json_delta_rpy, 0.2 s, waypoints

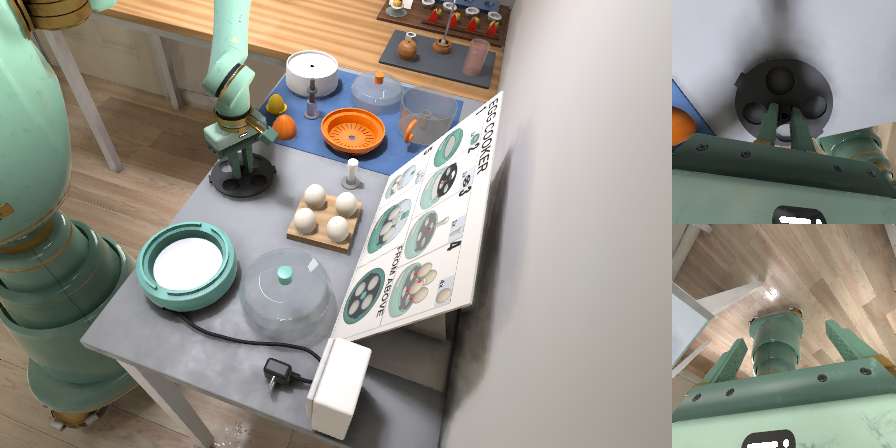R 385 -143 956, 0 0 -100, 0 -100 0, 110. L 271 413 886, 0 0 -100, 0 -100 0, 18. Base. Camera 850 106 1517, -43 45 -78, 66 74 7

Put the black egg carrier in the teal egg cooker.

{"right": {"position": {"x": 0.0, "y": -0.3, "z": 0.1}}, "left": {"position": {"x": 7.3, "y": -10.9, "z": 29.6}, "rotation": {"roll": 0.0, "pitch": 0.0, "yaw": 4.0}, "grip": 0.00}, "base": {"forward": 0.2, "left": 0.0, "turn_left": 0.0}}
